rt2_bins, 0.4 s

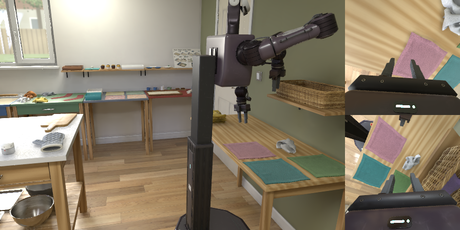R 339 -31 424, 15 15 -98, 79 58 21, 42. L 268 196 155, 9 -13 -99, 34 -93 15, 42. Base. Camera -589 -1359 676, 21 94 -27, 98 -22 0

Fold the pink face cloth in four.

0 114 128 85 128 139 92 158 123 119 117 124 140 185 157 128 128 128
